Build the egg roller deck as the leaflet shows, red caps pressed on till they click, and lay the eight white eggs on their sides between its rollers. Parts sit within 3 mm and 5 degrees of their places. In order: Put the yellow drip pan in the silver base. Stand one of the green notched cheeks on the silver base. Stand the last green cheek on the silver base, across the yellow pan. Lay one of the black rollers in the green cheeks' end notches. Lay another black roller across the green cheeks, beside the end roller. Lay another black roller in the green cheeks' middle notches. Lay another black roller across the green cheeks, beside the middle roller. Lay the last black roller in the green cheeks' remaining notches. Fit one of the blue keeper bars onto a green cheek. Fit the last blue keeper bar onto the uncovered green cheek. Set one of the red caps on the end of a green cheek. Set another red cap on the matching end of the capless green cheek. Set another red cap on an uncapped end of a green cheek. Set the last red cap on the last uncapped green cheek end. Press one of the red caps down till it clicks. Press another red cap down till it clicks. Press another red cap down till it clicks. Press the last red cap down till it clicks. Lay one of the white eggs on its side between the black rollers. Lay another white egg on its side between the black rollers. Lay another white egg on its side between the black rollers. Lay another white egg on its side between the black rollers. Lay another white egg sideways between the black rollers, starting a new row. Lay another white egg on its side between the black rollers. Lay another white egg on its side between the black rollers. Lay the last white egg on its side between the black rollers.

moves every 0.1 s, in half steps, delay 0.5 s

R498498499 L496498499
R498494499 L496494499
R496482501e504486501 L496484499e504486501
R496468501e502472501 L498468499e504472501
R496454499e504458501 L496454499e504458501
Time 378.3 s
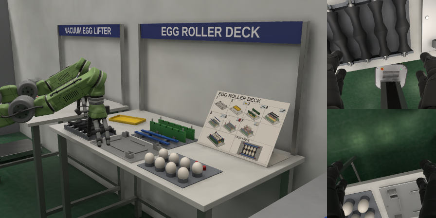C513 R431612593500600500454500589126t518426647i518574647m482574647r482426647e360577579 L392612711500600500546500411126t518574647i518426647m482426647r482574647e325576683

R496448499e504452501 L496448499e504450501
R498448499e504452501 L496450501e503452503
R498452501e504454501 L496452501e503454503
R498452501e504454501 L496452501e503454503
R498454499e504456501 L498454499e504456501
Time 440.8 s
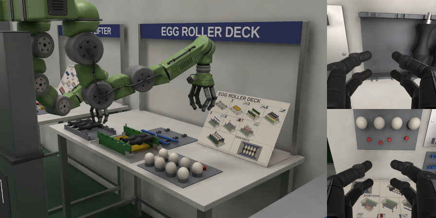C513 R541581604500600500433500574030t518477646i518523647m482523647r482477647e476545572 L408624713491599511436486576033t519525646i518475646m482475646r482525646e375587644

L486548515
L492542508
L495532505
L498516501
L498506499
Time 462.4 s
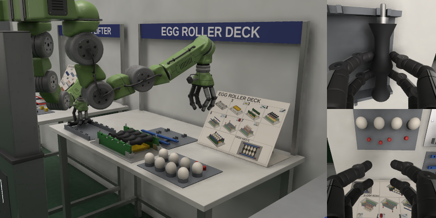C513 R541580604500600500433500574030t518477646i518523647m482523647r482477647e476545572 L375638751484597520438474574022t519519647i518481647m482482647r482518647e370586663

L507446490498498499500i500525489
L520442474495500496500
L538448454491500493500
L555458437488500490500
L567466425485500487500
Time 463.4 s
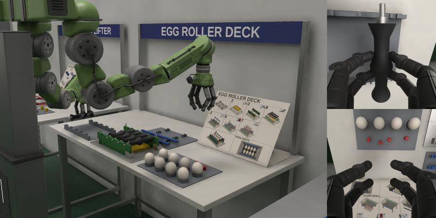C513 R541580604500600500433500574030t518477646i518523647m482523647r482477647e476545572 L384624741489598514437482575021t519518646i518481646m482482646r482518646e372583659

L571496418484500489500
L571498418486500490500
L571498418485500487500
L571498418485500487500
L571500418485500487500
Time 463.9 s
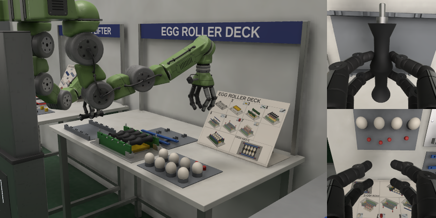C513 R541581604500600500433500574030t518477646i518523647m482523647r482477647e476545572 L402619720500600502436498576021t519518646i518481646m482482646r482518646e375582651

L569500418485500487500
L568502419485500487500
L565508425487500488500
L553516438488500490500i501525489m501525488r501475489
L532524459491500493500
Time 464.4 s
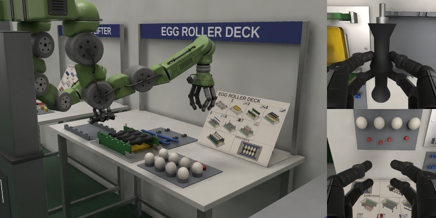C513 R541581604500600500433500574030t518477646i518523647m482523647r482477647e476545572 L421619699509599490436513576021t519518646i518481646m482482646r482518646e376583643

L516522480495500495500
L504510493
L499500498
hold
Le495458495
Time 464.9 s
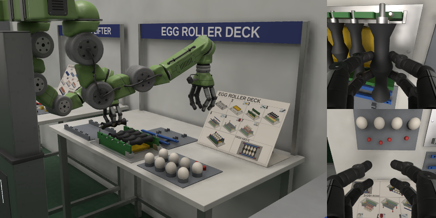C513 R541581604500600500433500574030t518477646i518523647m482523647r482477647e476545572 L438622680517596480438527573021t519518646i518481646m482482646r482518646e378588639

hold
hold
hold
hold
L496510501
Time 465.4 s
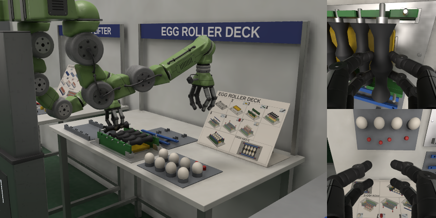C513 R541581604500600500433500574030t518477646i518523647m482523647r482477647e476545572 L439624679519596478438529573021t519518646i518481646m482482646r482518646e377590639

L496520501
L496524499t499483493i501525489m501526488r501475489
L498522499i501525489m501526488r501475489
L498518499i501525489m501525488r501475489e501502498
L498512499i501525489m501526488r501475489e501500498
L498506499i501525489m501526488r501475489e502500501
Li501525489m501526488r501475489e502500501
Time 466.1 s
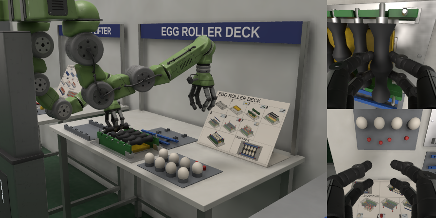C513 R541581604500600500433500574030t518477646i518523647m482523647r482477647e476545572 L439627679519596478438529573021t519518646i518481646m482482646r482518646e377592638

Lt499483493i501525489m501525488r501476489
Li501525489m501525488r501476489
Lt499487495i501519492m501520492r501481492
Lt500496499i500507498m500507498r500493498
Lt500501500i500499500m500499500r500501500
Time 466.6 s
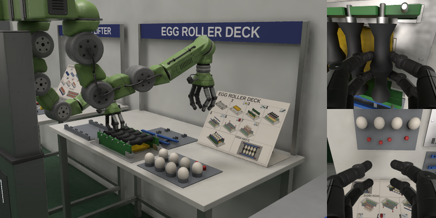C513 R541581604500600500433500574030t518477646i518523647m482523647r482477647e476545572 L439630679519596478438529573021t519518646i518481646m482482646r482517646e377592638

Lt500501500i500499500m500499500r500501500
Lt500502500i500499500m500499500r500502500
Lt500502500i500499500m500499500
hold
Lt500500499
L496496499
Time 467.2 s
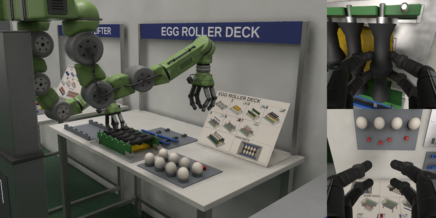C513 R541581604500600500433500574030t518477646i518523647m482523647r482477647e476545572 L439631679519596478438529573025t519520646i518479647m482480647r482519646e376592638

L493480502
L492462508500502500500
L497454510500506500500t500500501
L508458508502512499500t500501501m500499500r500501500
L527472508506530500500r500502500
